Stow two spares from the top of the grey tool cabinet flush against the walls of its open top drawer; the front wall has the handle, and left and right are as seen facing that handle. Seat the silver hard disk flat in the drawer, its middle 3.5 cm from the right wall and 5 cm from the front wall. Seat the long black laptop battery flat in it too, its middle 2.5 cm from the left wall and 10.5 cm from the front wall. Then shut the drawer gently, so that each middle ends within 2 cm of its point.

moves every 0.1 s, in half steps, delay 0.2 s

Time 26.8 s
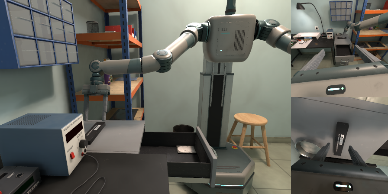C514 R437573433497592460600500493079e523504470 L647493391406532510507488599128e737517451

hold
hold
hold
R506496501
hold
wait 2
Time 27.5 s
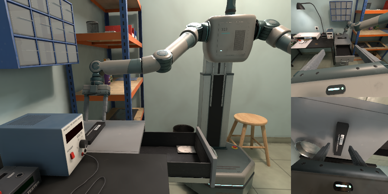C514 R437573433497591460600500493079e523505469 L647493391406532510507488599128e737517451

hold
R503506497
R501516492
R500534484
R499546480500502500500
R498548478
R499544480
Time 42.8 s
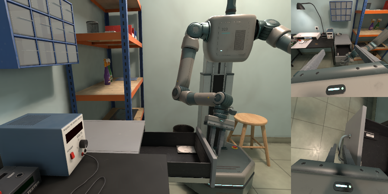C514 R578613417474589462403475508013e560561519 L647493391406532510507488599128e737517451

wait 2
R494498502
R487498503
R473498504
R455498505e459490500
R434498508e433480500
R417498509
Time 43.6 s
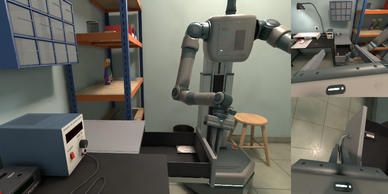C514 R577613417475589463403476507013e557561520 L648493391406532510507488599128e737517451

R402498510
R394498509 L500498503
R390498510
R388498511e414462511
R388498511e414458511
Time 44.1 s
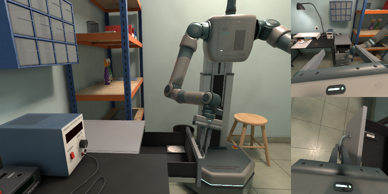C514 R560613418476589462403476507013e542556522 L647493391406532511507488599128e737517451

R385498511e420460513 L498498501
R385498511e434464518
R387498510e439464517
R388498511e428452510
R390498510e428448507
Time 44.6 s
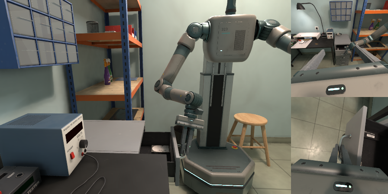C514 R539613420476589462403477507013e526548526 L647493391406532510507488599128e737517451

R392498510
R398498511
R410498509
R421498508e464468503
R435498506e466468497
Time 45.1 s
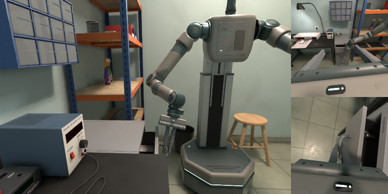C514 R519613422476589462403477507013e513538529 L647493391406532510507488599128e737517451

R448498506e469468494
R455498505
R463498505
R468498505
R474498503
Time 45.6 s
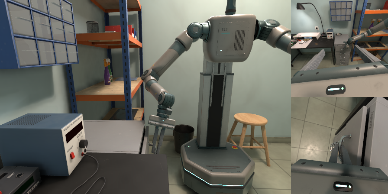C514 R508613422476589462403476507013e507532529 L647493391406532510507488599128e737517451

R484498503
R494498502
hold
hold
hold
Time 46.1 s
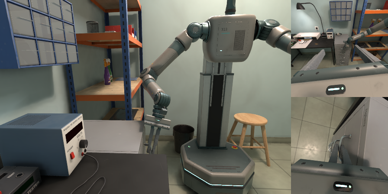C514 R503613423475589462403476507013e505531530 L647493391406532510507488599128e737517451

R498498501
hold
hold
R498498501500502500517
hold
hold
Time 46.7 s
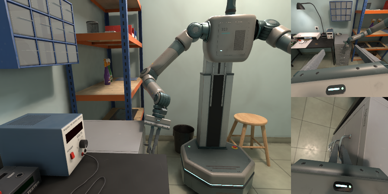C514 R503613423475589462403476507014e505531530 L647493391406532510507488599128e737517451

hold
R503494503
R504488505
R509476511500500503504
R517458517
R527440524500500500516
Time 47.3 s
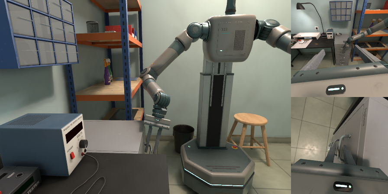C514 R503612423475589463403476508030e505531530 L647493391406532510507488599128e737517451

R541422531e480480519
R555412535500500500515
R562408537
R555416533500500500506
R544436526
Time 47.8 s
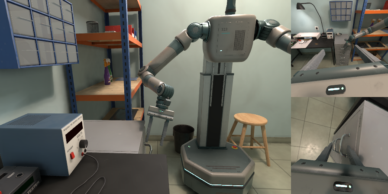C514 R509601428474589462403475508064e501527534 L647493391406532510507488599128e737517451

R530458517
R516478510
hold
hold
hold
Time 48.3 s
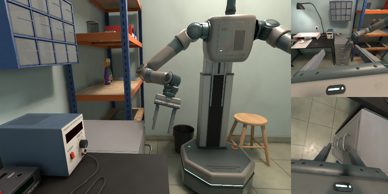C514 R517589432474589462403475508070e499524535 L647493391406532510507488599128e737517451

hold
hold
R503498500
hold
hold
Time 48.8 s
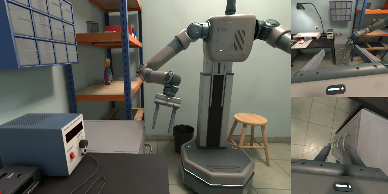C514 R517588433474589462403476508070e499524535 L647493391406532510507488599128e737517451

hold
hold
hold
hold
hold
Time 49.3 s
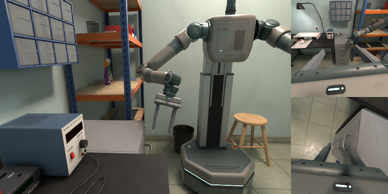C514 R518588432474589462403476508070e499524535 L647493391406532510507488599128e737517451

done
